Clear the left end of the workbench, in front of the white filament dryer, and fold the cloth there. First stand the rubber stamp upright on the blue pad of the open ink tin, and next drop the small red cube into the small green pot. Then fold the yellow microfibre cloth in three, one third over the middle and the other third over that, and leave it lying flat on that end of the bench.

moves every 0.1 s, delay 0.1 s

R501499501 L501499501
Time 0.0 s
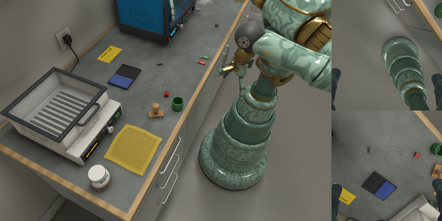C552 R499611456500600500533500406083t500451596i500549597e539578505 L547621368500600500467500594083t500550596i500451597e602587338

R501501500 L501501501
R502505500e495514499 L501505500e496511499
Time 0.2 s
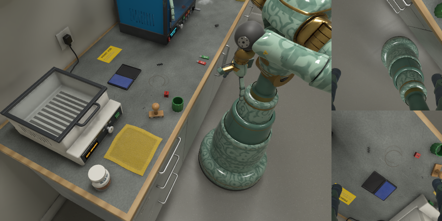C552 R499611456500600500533499406083t500450596i500549597e539578505 L547621368500600500467500594083t500550596i500451597e602587338

R502511500e492526499 L501510500e495521498
R500515501e492531499 L501515500e495526498
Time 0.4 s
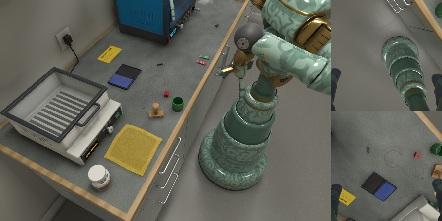C552 R499614456500600500533499406083t500450596i500549597e537584505 L547624368500600500467500594083t500550596i500451597e601592337

R500519501e493532499 L501519500e495528498
R501523501e493534499 L501523501e495530498
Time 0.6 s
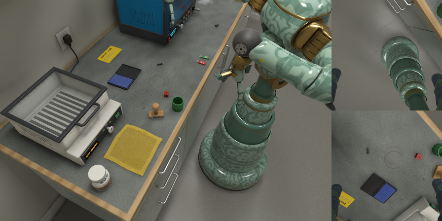C552 R499618456501600500533499406083t500450596i500549597e536591505 L547628368500600500467500594083t500550596i500451597e600598337

R502524500e493534499 L501524501e495530498
R502520500e495528498 L501520500e496526499
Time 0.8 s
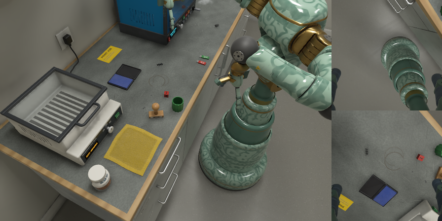C552 R499624456500600500533500406083t500450596i500549597e535598506 L547634368500600500467500594083t500550596i500451597e600605336

R501520500e495527498 L502520500e496525499
R501519501e495526498 L502519501e496524499
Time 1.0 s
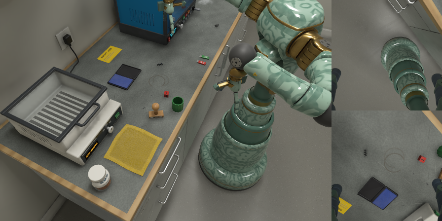C552 R499628456500600500533500406083t500450596i500549597e534604506 L547638368500600500467500594083t500550596i500451597e599610336

R501517501e496523498 L501518501e496522499
R502517500e496523497 L501517500e495522500
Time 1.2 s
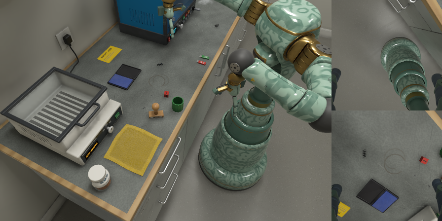C552 R499632456500600500533500406083t500450596i500549597e533609506 L547642368500600500467500594083t500550596i500451597e599615336

R502519500e495526497 L501518500e495525499
R501519500e495526497 L501518501e495524499
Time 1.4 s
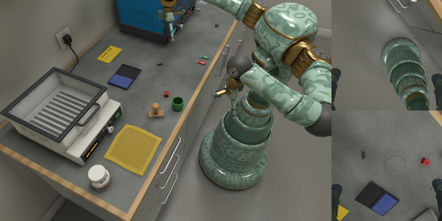C552 R499636456500600500533500406083t500450596i500549597e532615506 L547647368500600500467500594083t500550596i500451597e598621335

R501518501e496524497 L501518501e496523499
R501519501e495526497 L501519500e496525499
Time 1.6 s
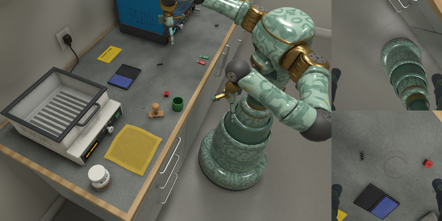C552 R499641456501600500533500406083t500450596i500549597e532620505 L547651368500600500467500594083t500550596i500451597e598626335

R501520500e495527497 L501520500e495526499
R501522500e495529497 L501522501e495527499
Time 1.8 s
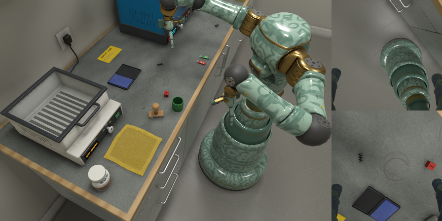C552 R499645456500600500533500406083t500450596i500549597e531626505 L547655368500600500467500594083t500550596i500451597e597631335

R502523500e495530498 L501523501e495528499
R502522501e495528498 L501522500e495528499
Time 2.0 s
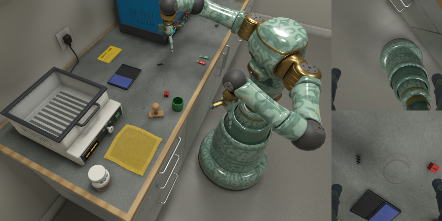C552 R499651456500600500533500406083t500450596i500549597e530633505 L547661368500600500467500594083t500550596i500451597e596637334

R501520501e496525498 L502520500e495527499
R501521500e496524499 L502521501e495528499
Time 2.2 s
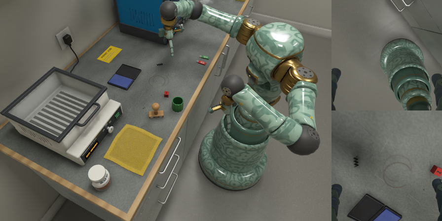C552 R499655456500600500533500406083t500450596i500549597e529638505 L547665368500600500467500594083t500550596i500451597e595643334

R502518500e497519499 L501519501e495524499
R502517501e497519499 L501518500e495523499
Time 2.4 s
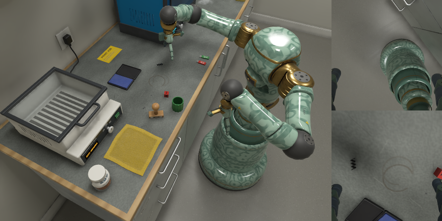C552 R499660456500600500533500406083t500450596i500549597e529643506 L547670368500600500467500594083t500550596i500451597e595649334

R501516501e497520499 L502516500e494525499
R501513501e497517498 L501512501e493523500
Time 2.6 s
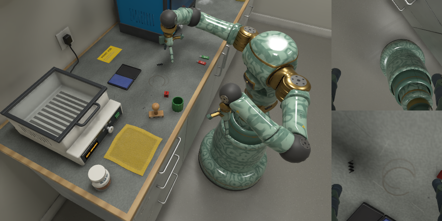C552 R499664456500600500533500406083t500450596i500549597e528647506 L547674368500600500467500594083t500550596i500451597e594654333

R502507501e498511498 L501507501e495516500
Le496507501
